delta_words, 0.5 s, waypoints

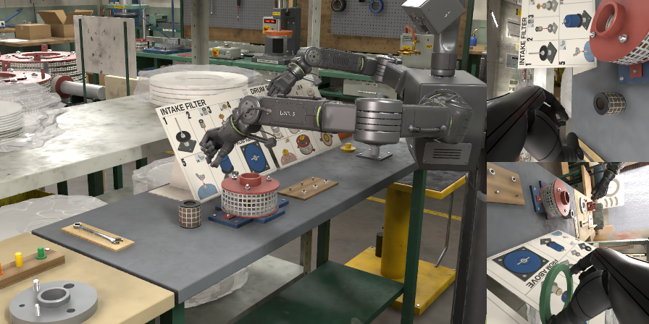R 97 389 2027, -54 81 23, -39 0 -92, 54, tips 13 -6 104, 12 81 106, 6 38 53, -8 36 47, -18 36 43. L -83 432 1452, -55 82 -18, 32 0 -95, 11, tips 15 -23 90, 15 -56 92, 6 -37 62, -8 -34 56, -18 -33 50. Base. Camera 614, 0 28 96, 100 -1 0

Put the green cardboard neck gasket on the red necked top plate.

R left 70 down 49 near 209 ccw 25 close 16t500511503i500490502m500500500r500500500l500500500 L near 1 tipaway 0 open 1t500500500i499499500m500500500r500500499l500500500 B500500500
